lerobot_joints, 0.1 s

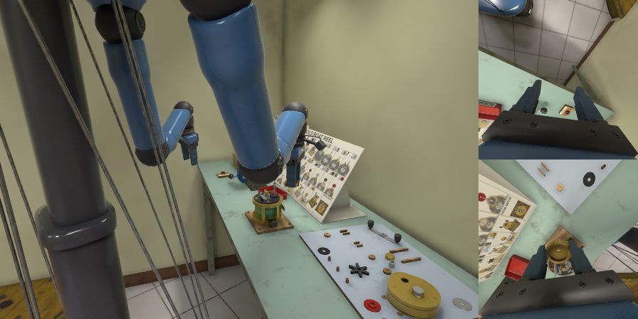R joints -28 23 85 0 -109 -89, 512 13 175, 0 -1 -100, -89 -45 0, 45. L joints 43 7 105 0 -104 -45, 390 504 163, 10 10 -99, 2 99 10, 64. Torso joints 787. Base. Camera -166 -581 527, 58 76 -30, 79 -61 -3
{"right_j1.pos": -28.1, "right_j2.pos": 23.1, "right_j3.pos": 85.4, "right_j4.pos": -0.4, "right_j5.pos": -108.7, "right_j6.pos": -88.9, "right_grip.pos": 48, "left_j1.pos": 43.0, "left_j2.pos": 7.4, "left_j3.pos": 105.2, "left_j4.pos": -0.1, "left_j5.pos": -104.2, "left_j6.pos": -44.6, "left_grip.pos": 68, "t1.pos": 787.2, "forward.pos": 0.0, "left.pos": 0.0, "turn_left.pos": 0.0}

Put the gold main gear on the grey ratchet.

{"right_j1.pos": -32.1, "right_j2.pos": 25.7, "right_j3.pos": 83.3, "right_j4.pos": 0.0, "right_j5.pos": -108.8, "right_j6.pos": -90.8, "right_grip.pos": 44, "left_j1.pos": 43.0, "left_j2.pos": 7.4, "left_j3.pos": 105.3, "left_j4.pos": -0.1, "left_j5.pos": -104.3, "left_j6.pos": -44.6, "left_grip.pos": 68, "t1.pos": 787.2, "forward.pos": 0.0, "left.pos": 0.0, "turn_left.pos": 0.0}
